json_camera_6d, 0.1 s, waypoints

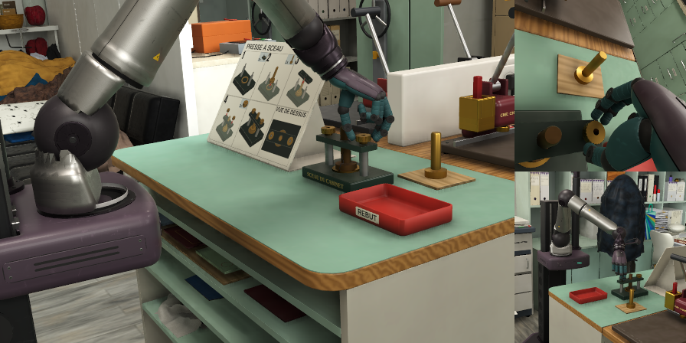R 208 -73 1232, 5 96 28, 100 -3 -6, 31, tips 15 24 124, 24 69 125, 7 70 126, -10 40 66, -22 39 59. Camera 382, -7 -96 -27
{"arm": {"position": [0.208, -0.073, 1.232], "rotation": [0.052, -0.281, 0.958, 0.997, -0.034, -0.064], "gripper": 0.031, "thumb": [0.015, 0.024, 0.124], "index": [0.024, 0.069, 0.125], "middle": [0.007, 0.070, 0.126], "ring": [-0.010, 0.040, 0.066], "little": [-0.022, 0.039, 0.059]}}

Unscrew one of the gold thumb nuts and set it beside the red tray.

{"arm": {"position": [0.208, -0.073, 1.233], "rotation": [0.899, -0.177, 0.401, 0.433, 0.218, -0.875], "gripper": 0.031, "thumb": [0.016, 0.024, 0.124], "index": [0.025, 0.069, 0.125], "middle": [0.007, 0.070, 0.126], "ring": [-0.010, 0.040, 0.066], "little": [-0.022, 0.039, 0.059]}}
